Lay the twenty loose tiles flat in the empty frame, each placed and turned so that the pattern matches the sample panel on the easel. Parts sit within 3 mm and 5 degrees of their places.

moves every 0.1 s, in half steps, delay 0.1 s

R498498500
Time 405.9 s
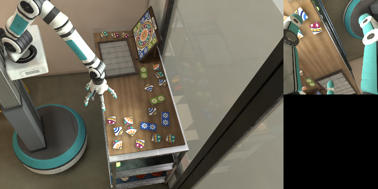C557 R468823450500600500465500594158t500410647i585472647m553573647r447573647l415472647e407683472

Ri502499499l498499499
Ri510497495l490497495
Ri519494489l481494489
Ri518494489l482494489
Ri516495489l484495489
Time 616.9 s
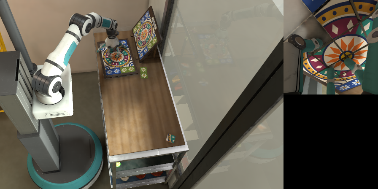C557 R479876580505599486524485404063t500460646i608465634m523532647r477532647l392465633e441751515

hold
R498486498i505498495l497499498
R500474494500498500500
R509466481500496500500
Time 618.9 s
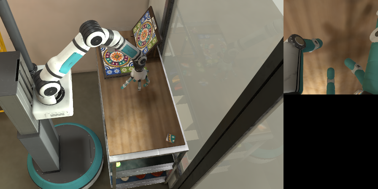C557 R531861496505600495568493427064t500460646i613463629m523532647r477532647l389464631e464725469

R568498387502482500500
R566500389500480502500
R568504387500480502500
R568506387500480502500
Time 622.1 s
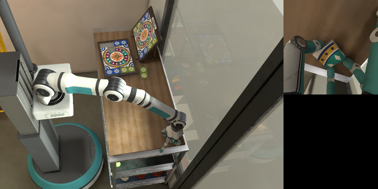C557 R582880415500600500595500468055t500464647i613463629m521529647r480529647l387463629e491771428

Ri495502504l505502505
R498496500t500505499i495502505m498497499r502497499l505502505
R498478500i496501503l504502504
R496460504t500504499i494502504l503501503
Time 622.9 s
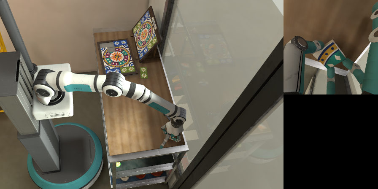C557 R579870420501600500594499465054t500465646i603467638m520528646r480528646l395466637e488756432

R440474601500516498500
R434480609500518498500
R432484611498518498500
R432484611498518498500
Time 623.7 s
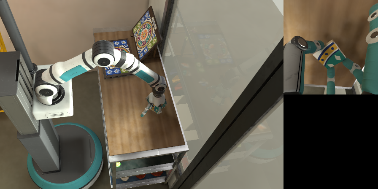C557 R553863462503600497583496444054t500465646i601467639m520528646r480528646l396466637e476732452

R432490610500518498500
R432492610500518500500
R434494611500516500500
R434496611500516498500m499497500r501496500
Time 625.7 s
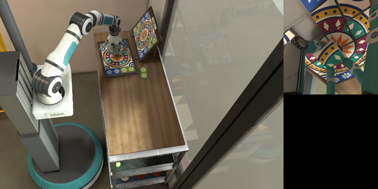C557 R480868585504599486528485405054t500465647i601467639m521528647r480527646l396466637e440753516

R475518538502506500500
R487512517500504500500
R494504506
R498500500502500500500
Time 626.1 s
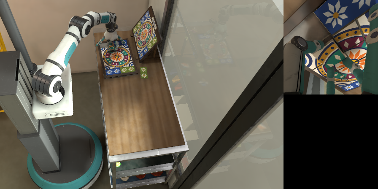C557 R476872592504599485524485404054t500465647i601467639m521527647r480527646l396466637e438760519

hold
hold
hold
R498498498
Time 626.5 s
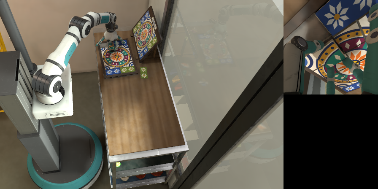C557 R476873593504599486524486404054t500465647i601467639m521527647r480527646l396466637e438760519

hold
R498498496
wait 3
R498504496500500498500
R498512496500500496500t500503499m499498499r500498500l499500499
R498514496t500501500m500499500r500499500l499500500
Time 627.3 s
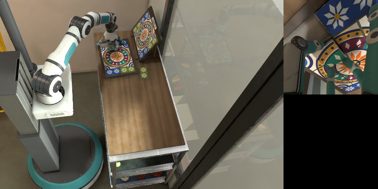C557 R476874592504599486524485404054t500465647i601467639m521527647r480527646l396466637e438760519

R498508498t500499500m500501500r500501500
R498502498m501501500l499500499
R498500498t500499500r499501500
Rm501501500l501500501
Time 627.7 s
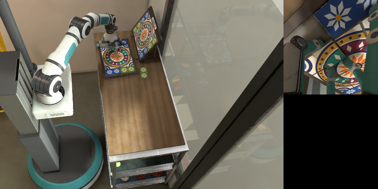C557 R476876592505599486524485404056t500463647i601467639m521528647r480528647l396467637e438761520

Rt500496500i504498497m503504500r497503500l497499498
Rt500497500r497504500
Ri504499497r497504500
Ri504499497r499502500l497499498
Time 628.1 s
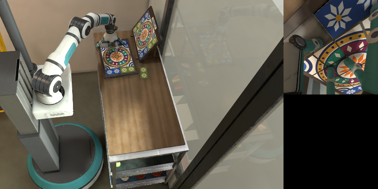C557 R476876592505599486524485404062t500460647i603466637m523531647r478531647l394466635e438761520

Ri506498495l496498496
R500494498i506498495m499500500l496498496
R500484498i505498495
R502474496500498500500
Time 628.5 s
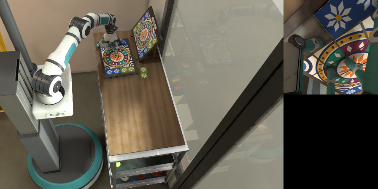C557 R476875592505599486524485404065t500460647i610464632m524532647r477533647l392465634e438761520

R511468485500492502500i502499498
R526466470498482504500l496499496
R548468450498468506500i501500499
R567472435499456508500
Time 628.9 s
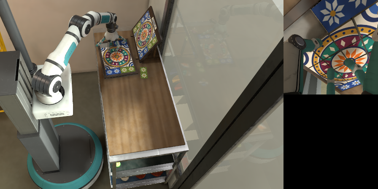C557 R479870590505599486530485406064t500460647i612463629m523532647r477533647l392465633e439756517

R580480422497450510500l494498494
R586486415495446510500
R590490413493442511500
R590492415493440509500l496499496
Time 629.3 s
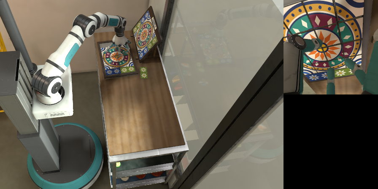C557 R498866572503599485567487427064t500460647i612463629m523532647r477533647l390464632e450748508

R590498415491442509500
R590500413488442507500l496499496
R586502415488444507500
R580504420490446505500
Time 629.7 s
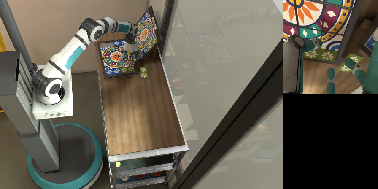C557 R515866556504598480590488457064t500460647i613463629m523532647r477533647l390464632e457749503

R575508426490450503500
R569508433490456503500
R558508443492462501500
R545508454494470500500
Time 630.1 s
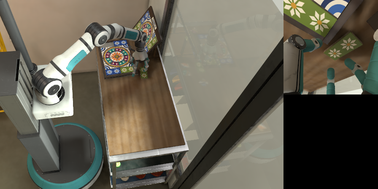C557 R534868539509596475599490497064t500460647i613463629m523532647r477533647l389464631e466751496

R530506468494480498500
R517502481496488498500
R505500492
R500498496500498500500
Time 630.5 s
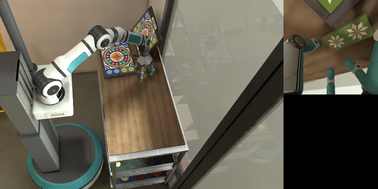C557 R540869534513596473599490511064t500460647i613463629m523532647r477533647l389464631e467752495

hold
hold
R516500495
R532506494
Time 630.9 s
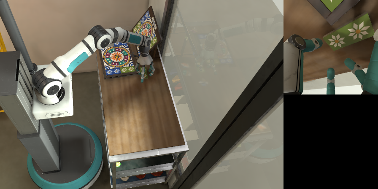C557 R541869533513596473599490512064t500460647i613463629m523532647r477533647l389464631e468753494

R540510493
R536514493
R520516494
R506518496
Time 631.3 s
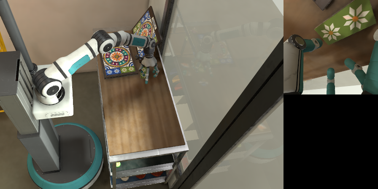C557 R548873532512596473599491512064t500460647i613463629m523532647r477533647l389464631e471761494

R500516498
R498512496
R499504488
R500498478
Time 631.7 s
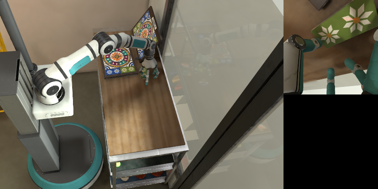C557 R548876532513596473599490512064t500460647i613463629m523532647r477533647l389464631e472763494

R502496468
R499498460i499500501
R501498458
R501498462
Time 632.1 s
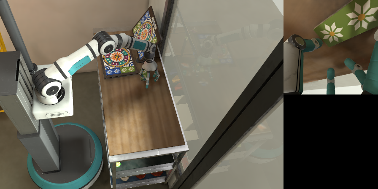C557 R549876524513596474599490512064t500460647i613463628m523532647r477533647l389464631e473758491

R502498470
R500496480
R497492490
R496486500502500500500
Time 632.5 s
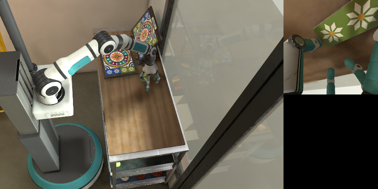C557 R549875520513596474599490512064t500460647i613463629m523532647r477533647l389464631e473755489

R487482515510502503500
R476482526521502508500
R463490537529502514500i501500500
R459496543535502517500
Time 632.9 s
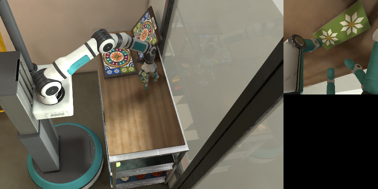C557 R545873526507599486599494510064t500460647i613463629m523532647r477533647l389464631e472751487

R468502533527500514500
R483502517517500507500
R492502507508500503500
hold
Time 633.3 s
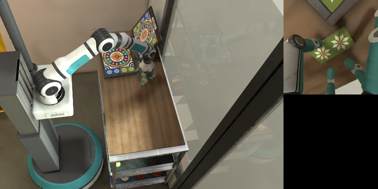C557 R540873532500600500600500509064t500460647i611464631m523532647r477533647l389464631e472749486

hold
hold
R496518500
R494534502t500503500m499498500r501498500l498499498
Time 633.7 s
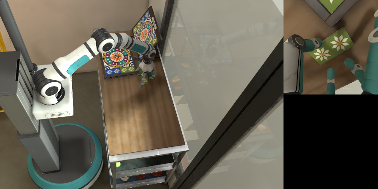C557 R540875532500600500600500509064t500460647i611464631m523532647r477533647l389464631e473750486

R496534502t500506500m497496500r503496500
R500520500m497496500r503496500
R498508498t500504500m497496500r503496500
Rt500503498i501500499m499498499r501499499l499500499
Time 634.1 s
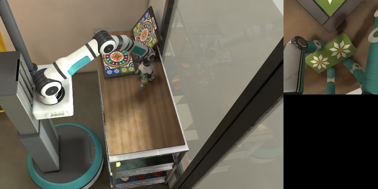C557 R540880532500600500600500509056t500464647i611464631m521529647r479529647l389464631e474753487

Rt500506497i498500501m498496498r502497498l502501501
Ri495501504l505502504
R500496498t500506499i495502504m497496499r502496499l505502504
R500478498i497501503m498496499l503501502
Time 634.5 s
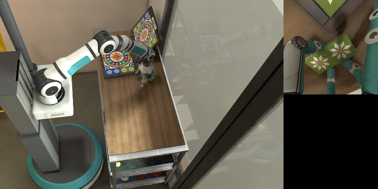C557 R540881532500600500600500509054t500466646i604466637m520529646r480529646l397467637e474754487

R496458500500498500500i499501501l501500500
R485446511500490500500r502496499
R472446524500482500500
R451452544500468502500
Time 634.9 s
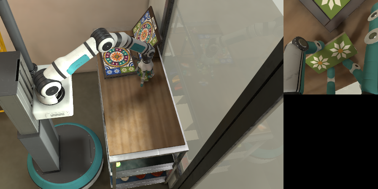C557 R537871535500600500599500516054t500466647i603467638m520529646r480529646l402468641e470747487

R435462563500456502500
R422476576498448502500
R414482583498444502500i499500501l496499497
R410488585498442502500
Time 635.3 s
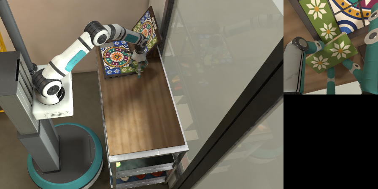C557 R521866551499600499586502550054t500466647i603467638m520529646r480529646l402468641e462743494

R412490585500442502500
R412492585500442502500
R412494585500442502500
R410498587498442502500
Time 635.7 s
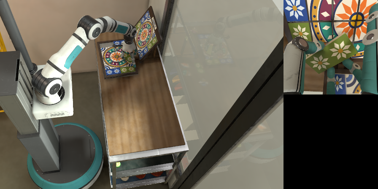C557 R502865569499600497557503582054t500466647i601467639m520529646r480529646l402468641e452743504

R410502585498442502500
R410504585498440502500
R412504585500440502500
R412510585500442500500
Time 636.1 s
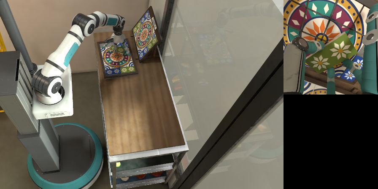C557 R483866588499600495516505599054t500466647i601467639m520529646r480529646l402468641e443750513

R416516581500446500500
R427522568498454500500
R444522552500464500500
R464520531500476500500
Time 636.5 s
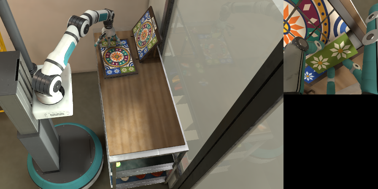C557 R468871603501600494482507598054t500466647i601467639m520529646r480529646l402468641e435762521

R481514513502488500500
hold
hold
hold
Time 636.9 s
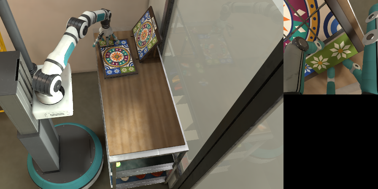C557 R465873605501600494476506597054t500466647i601467639m520529646r480529646l402468641e434764522

R498498498
hold
R498500498
R500502496
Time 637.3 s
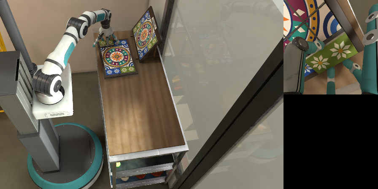C557 R465873605501600494477506597054t500466647i601467639m520529646r480529646l402468641e434765522

R500506496t500503499m499498499r500498499l498499499
R500508496t500499500i501500500m500499500r500499500l499500500
R498506498m500501500r500501500
Rm501501500r500501500
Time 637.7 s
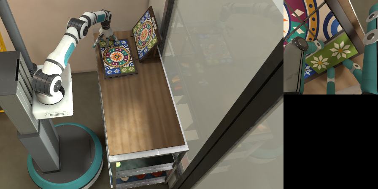C557 R466875605501600494477506597055t500464647i601468639m520529647r480529646l402468641e434766522

Rt500499500m501501500r499501500
Rt500498500i500500501m501502500r498502500l498499499
Rt500495500i503499498m503503500r497503500l494498496
Ri503499498m502502500r498502500
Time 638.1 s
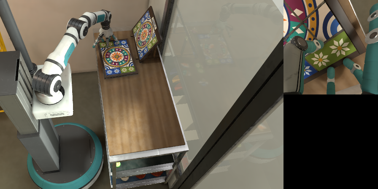C557 R465875605501600494477506597058t500463647i602467639m521530647r479531646l402468641e434766523

Ri504498496l494498495
hold
hold
R498486496t500497500i504499497m502503500r498502500l495498496
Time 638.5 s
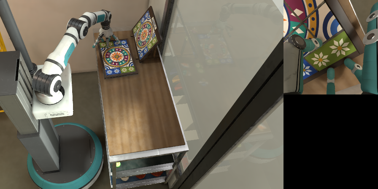C557 R465875605501600494477506597064t500460647i602467638m523532646r477532646l396466636e434766522

R498474494t500499500i508498494m501502500r499501500l495498496
R495458486500508500500t500496499i507498494m503504500r497504500l494498495
R490448473500520500500t500494499i504499497m504506500r496506500l495498496
R485434455502536500500t500491500i504499497m506508500r494508500
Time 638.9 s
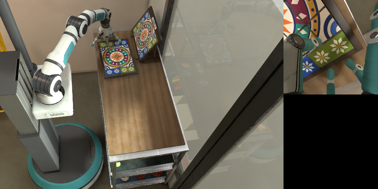C557 R465868603501600495483506598073t500455646i607465634m526536647r474536646l389464631e433757520

R477428438502548500500t500490500m507509500r493509500
R472424424504558500500t500489500i504499496m507509500r493509500l499500499
R470424418504564500500t500489500m507509500r493510500
R469424414502568500500t500489500i504498496m507509500r493510500
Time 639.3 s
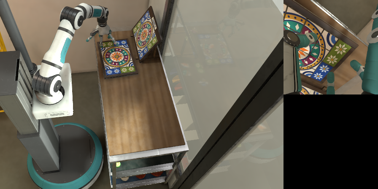C557 R460855590500600497518503598096t500444646i609465633m533545647r467545647l389464631e431739513

R469430414502568500500t500490500m506509500r494509500l497499497
R472440422502562500500
R477448432500554500500
R482464451500538500500m501501500r499501500l498499498
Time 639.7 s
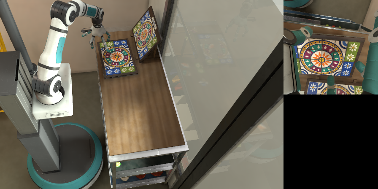C557 R454840572500600500565500576119t500433647i611464630m539555647r461555647l388464630e425716494

R490478471500522500500
R495490486500510500500
hold
hold
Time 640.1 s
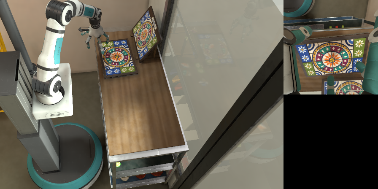C557 R453837568500600501572500569120t500432646i612463630m540555647r460555647l387463629e424713491

Rl501500500
hold
hold
hold
Rl499500500
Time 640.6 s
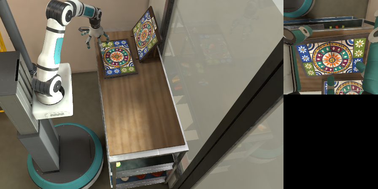C557 R453837568500600500572500569120t500432646i612463630m540555647r460555647l388463629e424713491

Rl500500501
Rl500500501
hold
hold
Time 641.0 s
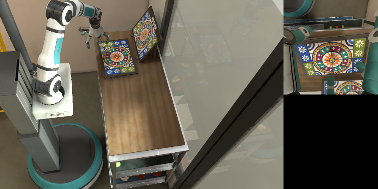C557 R453837568500600500572500569120t500432646i612463630m540555647r460555647l388463630e424713491

Rl499500499
hold
hold
hold
